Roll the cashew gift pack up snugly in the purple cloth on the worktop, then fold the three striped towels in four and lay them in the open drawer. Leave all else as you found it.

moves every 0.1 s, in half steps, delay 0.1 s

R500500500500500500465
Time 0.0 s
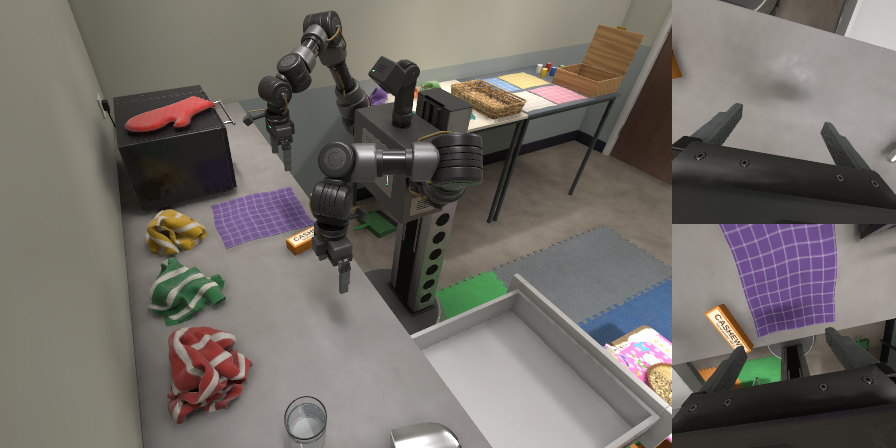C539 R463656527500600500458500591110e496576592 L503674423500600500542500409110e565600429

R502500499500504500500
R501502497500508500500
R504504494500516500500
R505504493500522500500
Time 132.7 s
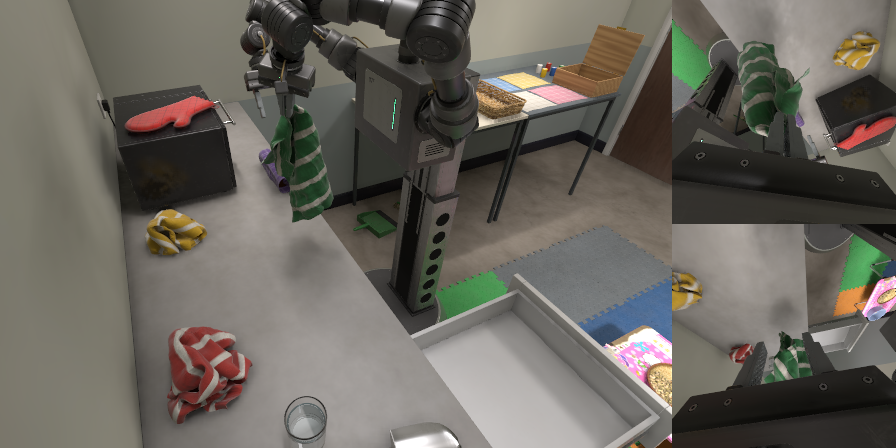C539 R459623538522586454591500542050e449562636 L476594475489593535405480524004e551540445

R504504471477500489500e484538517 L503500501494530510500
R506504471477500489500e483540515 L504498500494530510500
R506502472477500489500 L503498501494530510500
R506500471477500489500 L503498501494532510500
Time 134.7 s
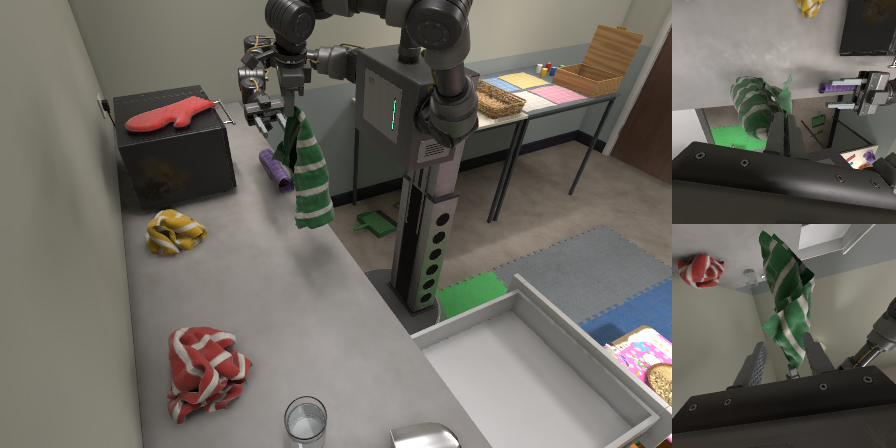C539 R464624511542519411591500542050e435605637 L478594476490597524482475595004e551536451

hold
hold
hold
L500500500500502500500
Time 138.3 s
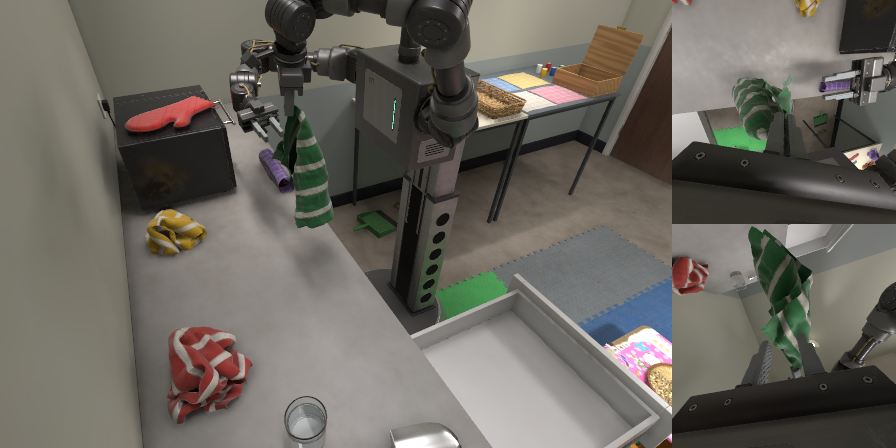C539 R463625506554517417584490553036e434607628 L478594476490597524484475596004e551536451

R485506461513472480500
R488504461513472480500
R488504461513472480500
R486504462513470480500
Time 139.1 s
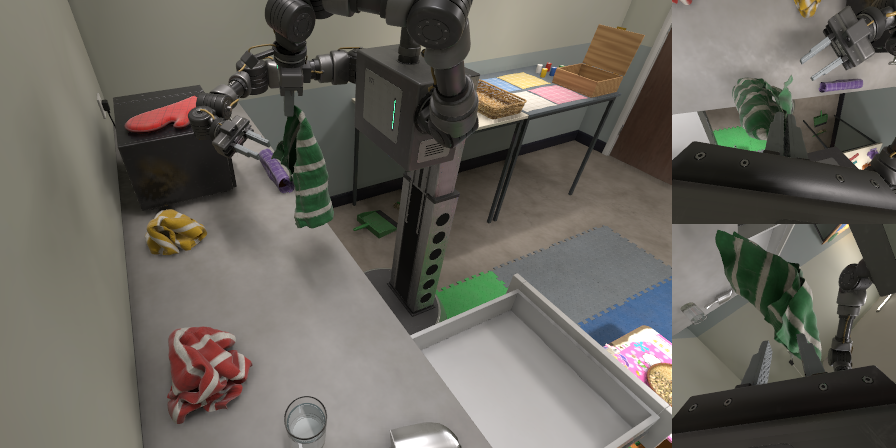C539 R458627490585510448551460576036e436613592 L478594476490597524484475596004e551536451

R545502473
R543504479
R536504482500500500500
R526504485
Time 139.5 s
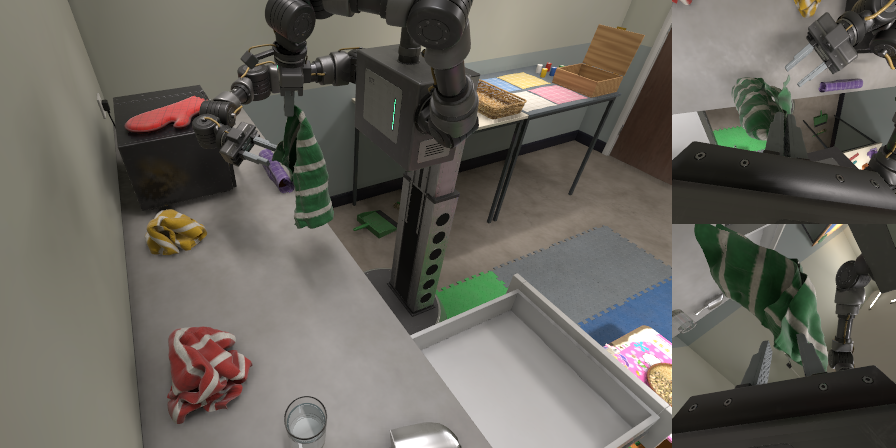C539 R465628484587509452547457577036e438614585 L478594476490597524484475596004e551536451

R519502488
R511500495
hold
R501500502
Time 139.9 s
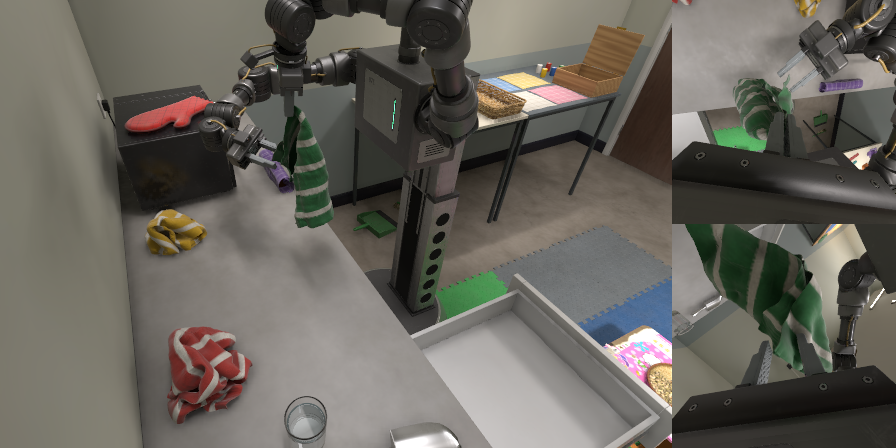C539 R469628482587509452547457577036e439615584 L478594476490597524484475596004e551536451

hold
hold
hold
hold
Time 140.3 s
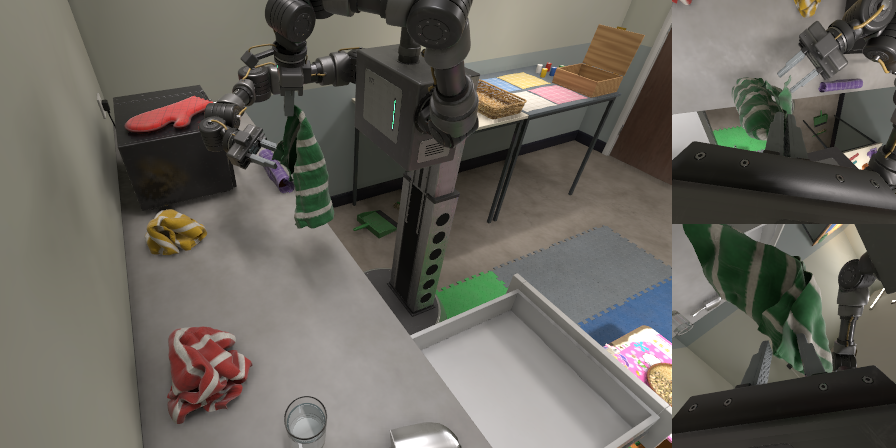C539 R469628482587508452547457577036e439615584 L478594476490597524484475596004e551536451

hold
hold
hold
hold
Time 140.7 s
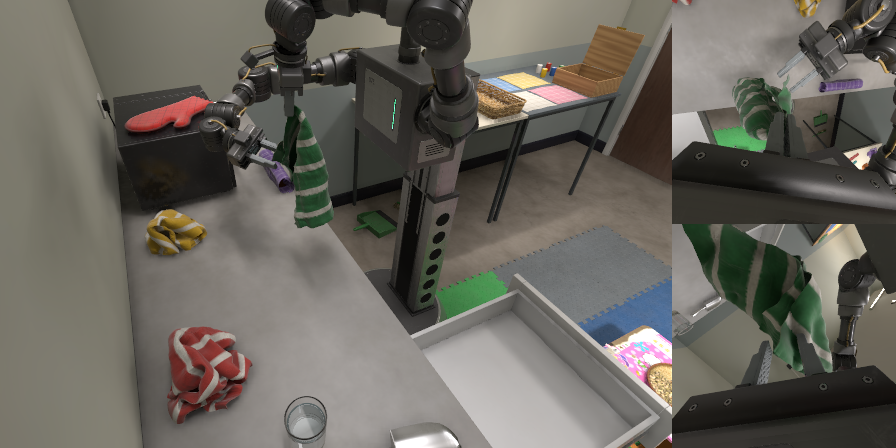C539 R469628482587509452547457577036e439615584 L478594476490597524484475596004e551536451

hold
hold
hold
hold
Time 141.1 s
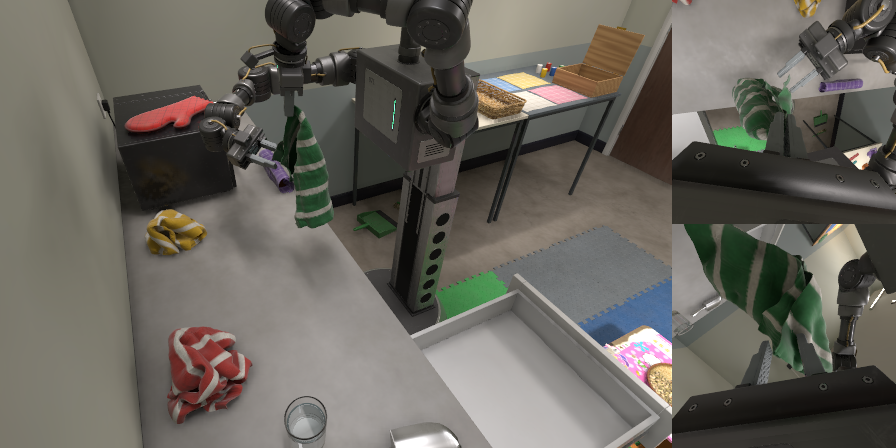C539 R469628482587509452547457577036e439615584 L478594476490597524484475596004e551536451

R500500500500500500464
hold
hold
hold
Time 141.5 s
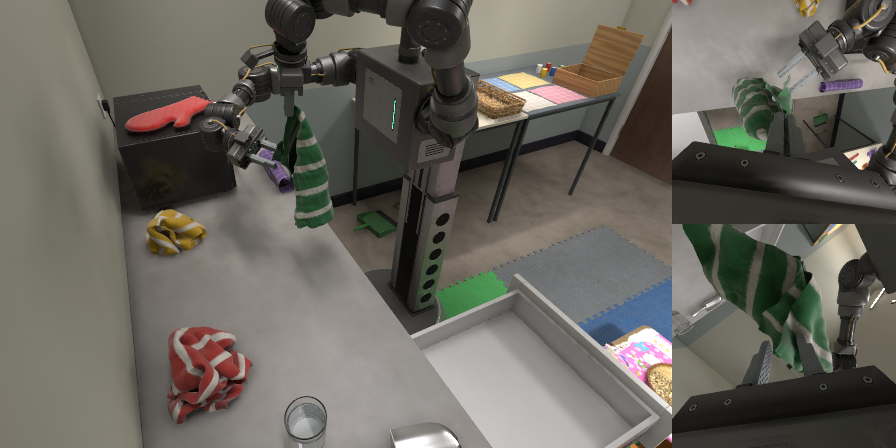C539 R469628482587509452547457577028e439615584 L478594476490597524484475596004e551536451

hold
hold
hold
hold
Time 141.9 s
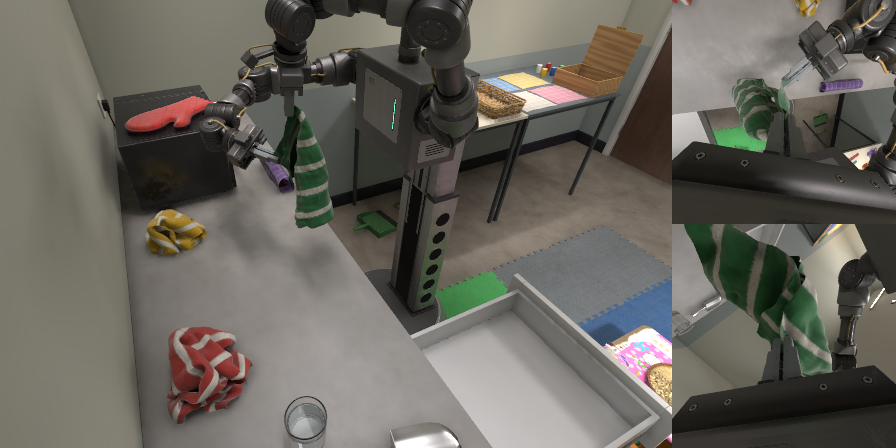C539 R469628482587509452547457577002e439615584 L478594476490597524484475596004e551536451

hold
hold
hold
hold
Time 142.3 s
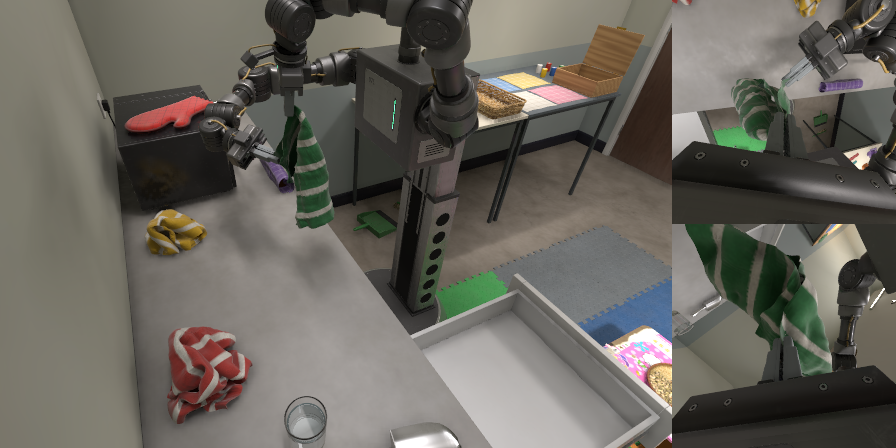C539 R469628482587509452547457577002e439615584 L478594476490597524484475596004e551536451

hold
hold
hold
hold
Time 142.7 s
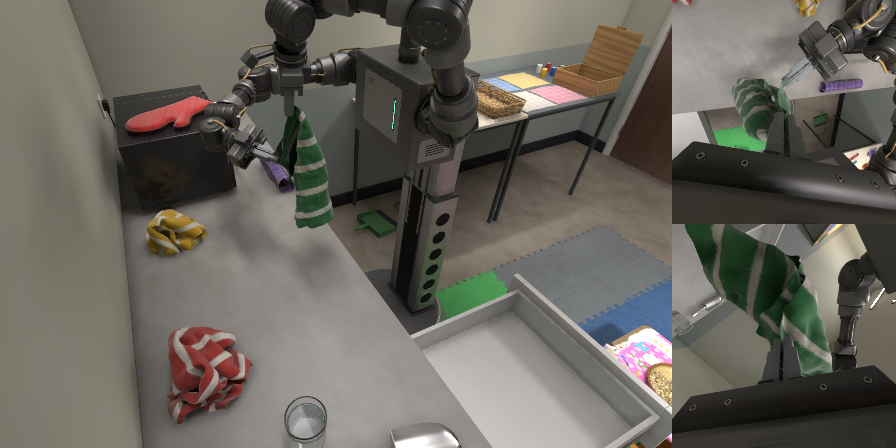C539 R469628482587509452547457577002e439615584 L478594476490597524484475596004e551536451

R502496504502502504500 L502502499501502502500
R501492506504502509500 L502502499501504502500
R500488509507504514500 L502504499502506504500
R499484512509506518500 L502504499503510505500
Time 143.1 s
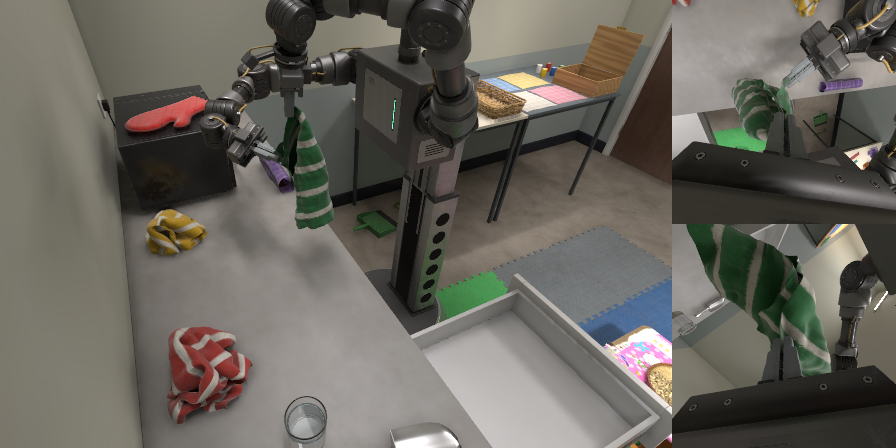C539 R470628483586513451549457576002e439613585 L478595475489596524486474596004e552536450

R499480516510508524500 L503506496504512507500
R500476518511510528500 L502506495504514509500
R499474521512510530500 L504508494504516509500
R499474521515510530500 L504508496503516510500
